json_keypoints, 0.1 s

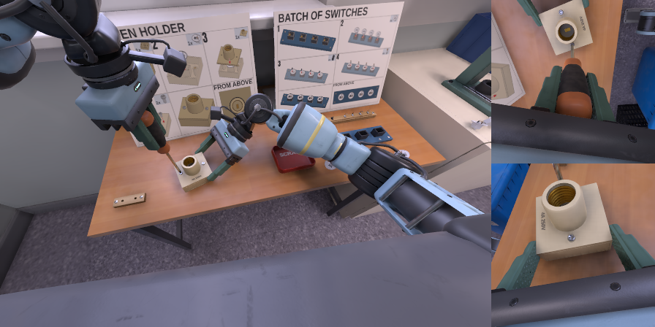R 493 71 27, -31 76 -57, 93 38 0, 86. L 465 139 181, 0 0 -100, -98 19 0, 29. Camera 224 -9 426, 54 -7 -84, -13 -99 0
{"right": {"points": [529.4, -20.0, 95.8, 443.6, 51.3, 26.8, 541.5, 90.9, 26.9]}, "left": {"points": [464.5, 139.0, 300.7, 440.7, 143.3, 180.6, 488.7, 134.1, 180.7]}}

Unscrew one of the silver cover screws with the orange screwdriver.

{"right": {"points": [529.4, -20.0, 95.8, 447.5, 52.9, 26.9, 537.7, 89.4, 27.0]}, "left": {"points": [464.2, 137.9, 296.7, 454.9, 134.6, 176.7, 474.1, 140.9, 176.7]}}
